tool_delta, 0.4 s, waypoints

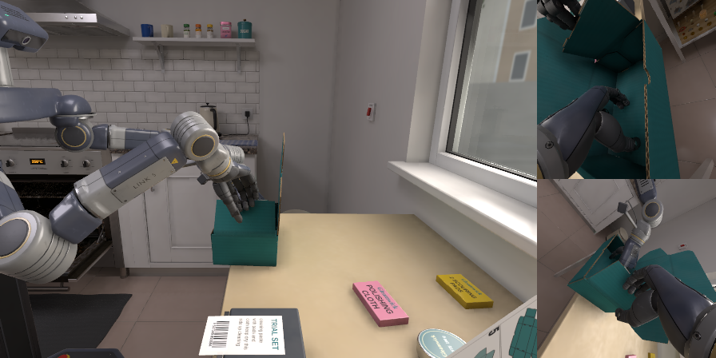R -63 264 688, 36 93 6, 4 -8 100, 39, tips 15 21 125, 21 76 125, 4 73 125, -12 74 121, -28 76 109. L -45 393 859, 17 98 6, -43 2 90, 67, tips 14 -6 124, 24 -87 125, 7 -89 125, -9 -40 64, -21 -39 58. Base. Camera 1231, 0 26 97, 100 -1 0

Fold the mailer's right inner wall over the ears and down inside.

R509525525490512503499t500499500i500497500m500500501r499500500l500500500 L500502508498500500501t501500500i500500501m500500500r500500499l500500500 B500500500
